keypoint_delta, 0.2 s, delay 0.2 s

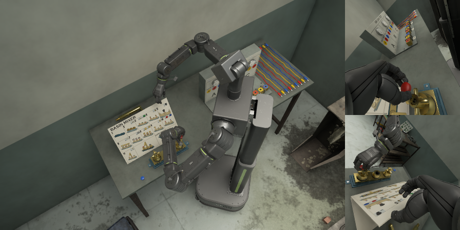R -176 1382 967, 1 100 1, -46 1 -89, 39, tips 13 13 105, 20 65 105, 5 65 105, -8 34 55, -18 33 50. L -69 1542 781, 0 100 2, -54 2 -84, 17, tips 13 -23 104, 20 -53 105, 5 -53 105, -9 -34 48, -18 -34 44. Base. Camera 1692, -7 85 52, 100 8 0

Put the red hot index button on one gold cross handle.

R500500500498500496502500504t501500500i499500500m500501500r500500500l500500499 L405498442508500511491501487t501487496i499507498m500507497r500500500l500500500 B500500500
